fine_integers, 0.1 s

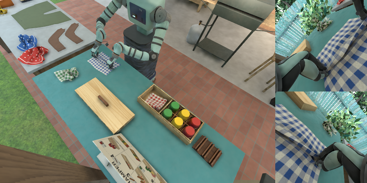R 532 -116 792, 1 0 -100, 100 -6 1, 0, tips 13 35 103, 17 47 104, 3 48 104. L 531 88 793, 2 -1 -100, -100 3 -2, 0, tips 13 -28 105, 17 -40 105, 3 -40 105. Base. Camera 1006 773 1646, -45 -33 -83, -68 73 7
53208,-11604,79184,22896,21464,120,10,1331,3496,10269,1717,4734,10449,345,4797,10449,53126,8834,79330,-21869,22460,-270,8,1281,-2755,10462,1733,-4017,10484,288,-4029,10477,0,0,0

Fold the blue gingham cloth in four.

53228,-11677,79513,22901,21465,102,0,1356,4113,10057,1691,4208,10241,356,4535,10342,53164,8910,79263,-21864,22456,-121,11,1387,-4154,10042,1644,-3205,10180,391,-3629,10277,-2,0,0
